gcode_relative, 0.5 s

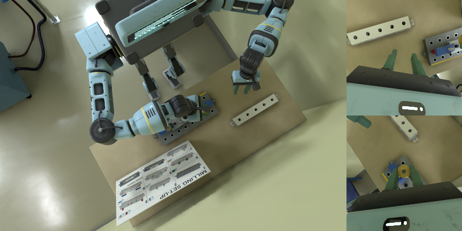R 482 23 121, 27 53 -81, 90 -45 0, 31. L 492 211 133, 35 -20 -91, -49 -87 0, 39. Base. Camera 558 -179 1199, -12 6 -99, 52 86 -2

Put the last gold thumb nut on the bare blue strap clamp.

T1 G91 G1 X-24.3 Y5.5 Z-9.1 A-0.1 B-0.2 C6.5 S0.0
